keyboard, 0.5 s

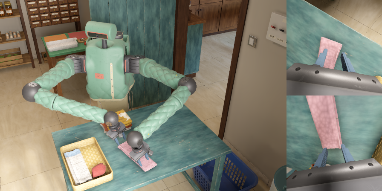R -149 1210 1373, 22 96 17, -72 28 -63, 44. L -7 1211 1193, 22 96 17, -73 28 -63, 44. Base. Camera 1282, 0 54 84, 100 1 0

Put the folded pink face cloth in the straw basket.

R> d2 r8 w2 k5 q12 j2 z3 L> d3 r8 w2 k5 q12 j2 z3
